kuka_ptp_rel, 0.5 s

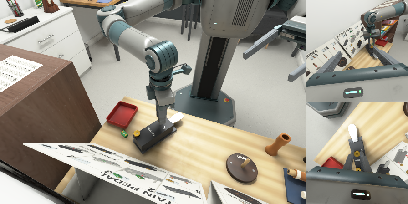R joints 85 37 -84 90 -95 93 -66, 665 -227 97, 1 0 -100, 88 48 0, 24. L joints 52 31 -27 136 -123 81 18, 587 57 323, 61 -69 -39, -77 -63 -11, 128. Torso joints 597. Base. Camera 1035 -145 590, -65 -19 -73, -25 97 -3

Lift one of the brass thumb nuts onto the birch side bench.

R: PTP_REL {A1 -5.09, A2 7.41, A3 1.37, A4 7.08, A5 -2.96, A6 -2.01, A7 55.94}
R: GRIP(0.0)
L: PTP_REL {A1 -0.10, A2 0.03, A3 0.03, A4 -0.13, A5 0.03, A6 -0.13, A7 -0.14}
